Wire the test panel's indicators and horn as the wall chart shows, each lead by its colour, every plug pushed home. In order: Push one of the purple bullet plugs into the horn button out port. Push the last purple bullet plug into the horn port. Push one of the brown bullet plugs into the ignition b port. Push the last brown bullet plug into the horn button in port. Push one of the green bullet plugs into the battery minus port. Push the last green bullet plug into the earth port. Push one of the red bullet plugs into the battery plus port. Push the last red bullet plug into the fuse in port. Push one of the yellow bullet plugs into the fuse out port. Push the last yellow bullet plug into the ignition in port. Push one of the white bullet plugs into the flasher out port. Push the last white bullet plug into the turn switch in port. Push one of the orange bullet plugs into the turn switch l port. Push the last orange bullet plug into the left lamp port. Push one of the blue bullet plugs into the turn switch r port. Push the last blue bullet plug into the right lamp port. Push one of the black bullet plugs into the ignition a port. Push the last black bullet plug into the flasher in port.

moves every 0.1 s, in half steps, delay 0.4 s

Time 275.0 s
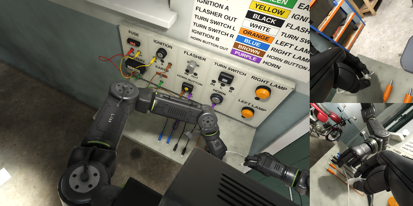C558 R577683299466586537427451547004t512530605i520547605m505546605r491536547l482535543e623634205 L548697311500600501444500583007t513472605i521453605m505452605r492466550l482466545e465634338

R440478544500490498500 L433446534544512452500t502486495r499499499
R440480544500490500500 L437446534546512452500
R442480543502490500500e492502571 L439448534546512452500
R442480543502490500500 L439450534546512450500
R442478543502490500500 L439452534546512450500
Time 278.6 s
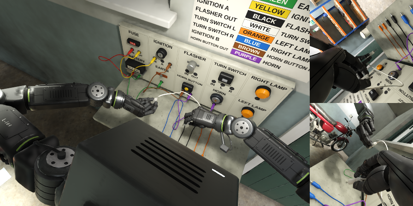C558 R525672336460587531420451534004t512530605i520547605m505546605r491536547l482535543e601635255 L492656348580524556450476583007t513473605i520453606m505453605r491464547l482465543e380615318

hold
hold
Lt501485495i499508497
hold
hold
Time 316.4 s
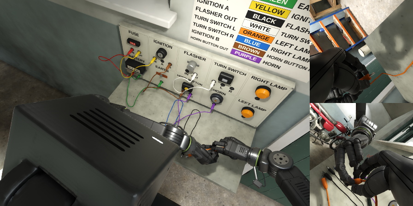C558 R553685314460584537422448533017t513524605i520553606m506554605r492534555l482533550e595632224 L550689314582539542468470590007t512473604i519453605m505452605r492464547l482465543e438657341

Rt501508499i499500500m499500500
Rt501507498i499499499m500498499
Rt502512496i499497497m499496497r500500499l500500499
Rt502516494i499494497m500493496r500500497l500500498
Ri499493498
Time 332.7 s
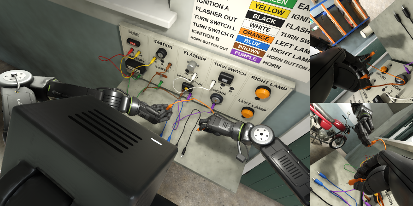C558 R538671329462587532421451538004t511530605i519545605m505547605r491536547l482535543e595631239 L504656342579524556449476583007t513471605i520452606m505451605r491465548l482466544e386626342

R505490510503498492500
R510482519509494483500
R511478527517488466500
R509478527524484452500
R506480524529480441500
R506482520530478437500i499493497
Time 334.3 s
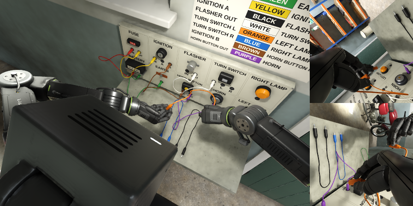C558 R544665340518575563402520504004t511530605i519545605m505547605r491536547l482535543e595616250 L504656342579524556449476583007t513471605i519452605m505451605r491465547l482465543e386626342

R512498523530478435500
R514498523530478435500
R514498525530478435500
R519500528530478437500e492510519
R526502538529480443500
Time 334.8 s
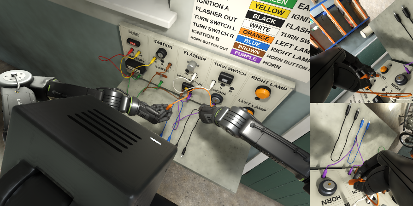C558 R547663346535545582422563499004t511530605i519545605m505547605r491536547l482535543e594614255 L504656342579524556449476583007t513471605i519452605m505451605r491465547l482465543e386626342

R528502548524484452500
R528502548517490466500
R524504542
R516502527503498494500
R509502511
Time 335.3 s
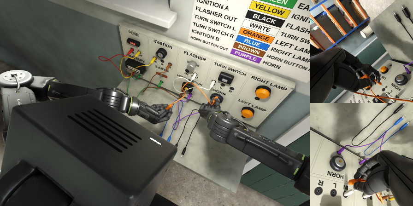C558 R550662353534509594458590506004t511530605i519545605m505547605r491536547l482535543e592616259 L504656342579524556449476583007t513471605i519452605m505451605r491465547l482465543e386626342

hold
hold
hold
hold
R504500504504500498500
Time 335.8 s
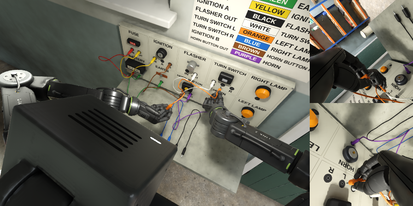C558 R555662361530498595471595511004t511530605i519545605m505547605r491536547l482535543e590618262 L504656342579524556449476583007t513471605i519452605m505451605r491465547l482465543e386626342

R511500509506498497500
R511500509
R509500507
R505498506
R505498508
R507498511
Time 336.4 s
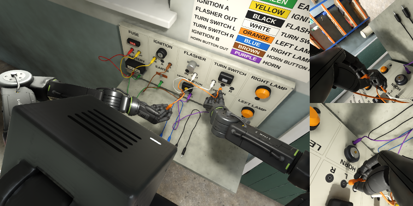C558 R556662362529496596472595513004t511530605i519545605m505547605r491536547l482535543e590618262 L504656342579524556449476583007t513471605i519452605m505451605r491465547l482465543e386626342

R507498511
hold
hold
Lt501485495i499508497r500499500
hold
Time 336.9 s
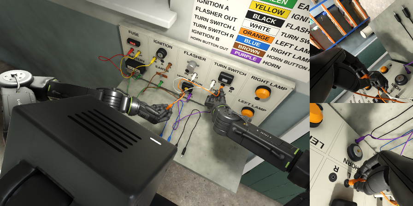C558 R557662364529495596472595513004t511530605i519544604m505547605r491536547l482535543e590618263 L504656342579524556449476583007t513471605i519452605m505451605r491465547l482465543e386626342

hold
R505498506t504519493i498491496m500492496
R509498509t504520493m500491496
R511498513
R509498511
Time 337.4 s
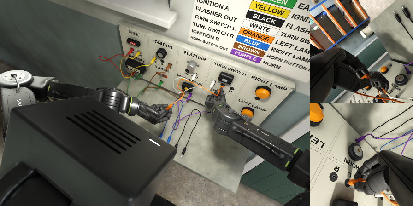C558 R558662365529495596472595513003t510530605i519544604m505547605r491536547l482535543e590618263 L504656342579524556449476583007t513471605i520452605m505451605r492464547l482465543e386626342

R509498513
R512498517
R514498519
R514498521t506520492
hold
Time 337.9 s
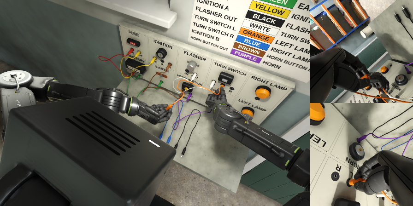C558 R558662366528495596472595513003t510530605i519544604m505547605r491536547l482535543e590618264 L504656341579524556449476583007t513471605i520452605m505451605r492464547l482465543e386626342

Rt505521492i499493498
hold
hold
hold
hold
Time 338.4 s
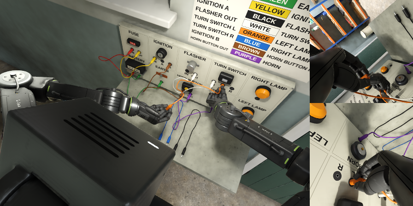C558 R559662367528495596472595513003t509531604i519544604m505547605r491536547l482535543e589618265 L504656341579524556449476583007t513471605i520452605m505451605r492464547l482465543e386626343

R504498502t505518493i498494497m499492496r500500501l500500501
R500498496t504508497i500501499m500499498r500500503l500500502
R500498496t504496500i501509500m500506500r500498507l501498505
R497498494t503491500i501511500m501508500r500499504l501498506
R497500492t503490501i501511501m500508501r500499503
R495498484i499506501r500500503l500499503
R485498467t500497500m500501500r500500504 L500502496
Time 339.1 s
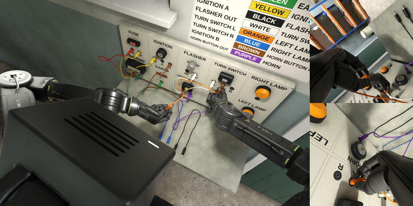C558 R559662367529495596472595513003t509531604i520545605m505548605r491536548l482535543e589618265 L504656342579524556449476583007t513471605i520452605m505451605r492464547l482465543e386626343

R475498448500502502500t500500499i499500500r500500504l500500501 L500506496
R453496424493506515500t500501500i500499500r500499502 L500514496
R438494411485510530500r500499500 L497518494500502502500
R434490418476514546500 L497522494500504504500
R440490435471518559500r500500499 L497522494501506506500
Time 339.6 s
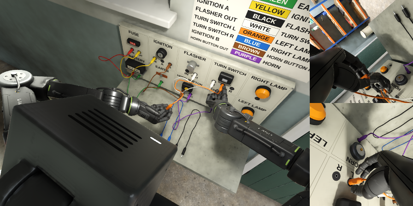C558 R558662365529495596472595513023t513522605i520557606m505557605r492534554l482533550e590618263 L504656342579524556449476583007t513471605i520452605m505451605r492464547l482465543e386626342

R447490453468522565500 L498522496499506506500
R452490462464522568500 L500522498499506508500
R455490468464522570500e502476500 L500522496499506508500
R455490470464522570500e502484498 L498520496499506508500
R455490472466522569500e502490496 L497520494499506508500
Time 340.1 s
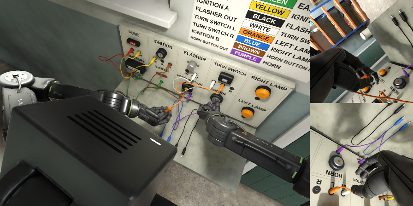C558 R547662349535513593452587506021t513522605i520556606m505556605r492533556l482533550e592618258 L504660341580526554451475584007t513471605i520452605m505451605r492464547l482465543e386627343

R455490474464522570500 L498520496499506506500
R458492478464522570500 L499522494499506508500
R458494480464522570500 L500522496499506508500
R458494484466522569500 L500520496501506508500
R461496486466522569500 L498520496501508506500
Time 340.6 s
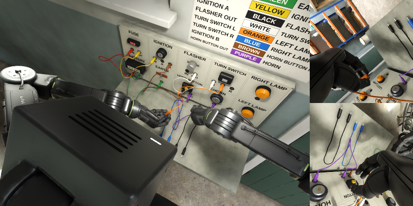C558 R538661342533552579416555499021t513523605i520556606m505556605r492534555l482533550e593614257 L504665341581530551456473586007t513471605i520452605m505451605r492464547l482465543e388624345

R461496488466522569500 L497520494499508506500
R463498489466522569500 L498520496499506508500
R461500491466522569500 L500522496499506508500
R461502493466522567500 L500522496
R457504496470520563500 L500520496500504504500
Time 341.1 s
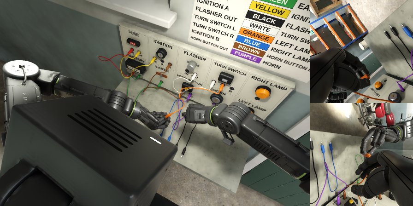C558 R528661337510581557401508506021t513523605i520556606m505556605r492534555l482533550e593617256 L503670340581535547462472588007t513471605i520452605m505451605r492464547l482465543e391620347

R454506498473518555500 L498520496
R452508504482512540500e487534513 L497514494
R454510506490508523500e486522521 L497510494500500502500
R468506507e490510519
R482504502e495504511 L500502496
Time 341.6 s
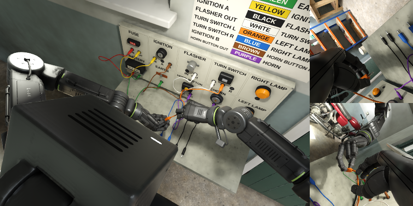C558 R519662335474590536410464525021t513523605i520556606m505556605r492534555l482533550e592627254 L503675340582538543467471590007t513471605i520452605m505451605r492464547l482465543e395616350

hold
Lt502485495
hold
hold
R496506500500500502500
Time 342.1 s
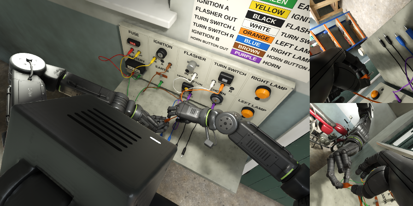C558 R511663337461587530419451534021t513523605i520556606m505556605r492534555l482533550e590631257 L503677340581539543467470590007t513471605i520452605m505451605r492464547l482465543e395617350

R494516503502500504500
R490526505505502508500
R487532507505502510500
R485536507505502508500
R485536507
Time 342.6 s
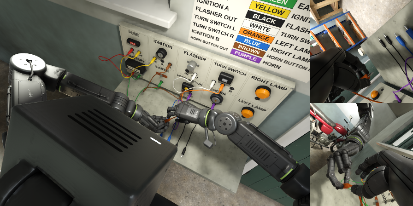C558 R510664337460586531420451534021t513523605i520556606m505556605r492534555l482533550e590631257 L503677339581539543467470590007t513471605i520452605m505451605r492464547l482465543e396617350

R487528507
R488518505
R494510503
hold
hold
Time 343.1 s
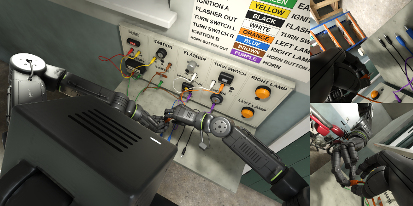C558 R507671339456583534422446533021t513523605i520556606m505556605r492534555l482533550e587639257 L503677339581539543467470590007t513471605i520452605m505451605r492464547l482465543e396617350

Rt500503500i500496500m500498500
Rt500506500i500494500m500495500
R498500498i500494500
Rt500505500i500494500m500495500
Rt500506500i500494500m500495500
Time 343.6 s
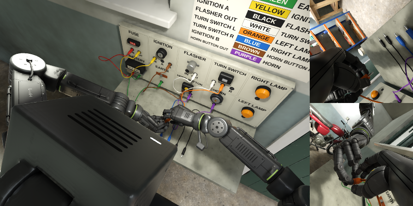C558 R507673340456583534422446533021t513523605i520556606m505556605r492534555l482533550e586641258 L503677339581539543467470590007t513471605i520452605m505451605r492464547l482465543e396617350

Rt500501500i500494500m500495500
Ri500494499m500495500
Ri499499499m500495500
Rt501504499i499497499m500499500
Rt501510498i498495499m500498499l500500499
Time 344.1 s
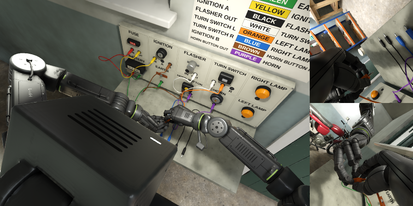C558 R506673340456583534422446533008t512528605i520548606m505549605r492534555l482533550e586641258 L503677340581539543467470590007t514471605i520452605m505452605r492464547l482465543e395617350

Rt501513496i499493498m500497497r500500497l500500498
Rl501500498
Rm499496497l501500498
Rm499496498r500500498l501501498
Rr500500498
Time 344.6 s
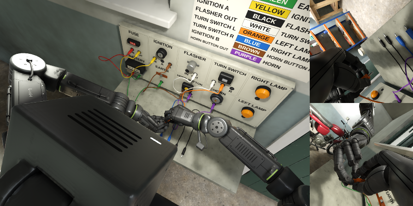C558 R506673340456583534422446533005t512528605i520545606m505546606r492534555l482533550e586641258 L503677340581539543467470590007t514471605i520452605m505452605r492464547l482465543e396617350

hold
Rt502510497r500500498l500500498
hold
hold
Ri497493497r500501498l500500498 Lt500492498i499504499m500503499
Lt501500500i500501500m500501500
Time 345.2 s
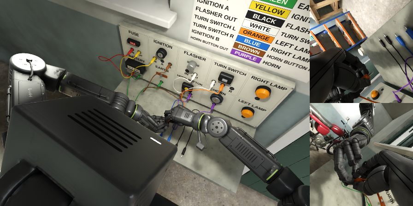C558 R506673340456583534422446533004t512529605i521545606m505546605r492534551l482534546e586641258 L503677340581539543467470590007t514471605i520452605m505452605r492464547l482465543e395617350

Lt500501500i500499500m500499500
Lt500501500i500498500m500498500
Rt502511497r500501499l500501499 Lt500501500i500497500m500497500
Lt500502500i500497500m500497500
Lt500506499i500494500m500494500r500501503l500500502
Rr499501499 Lt499504499l500501503
Ri498492497 Lr500502506l500502505
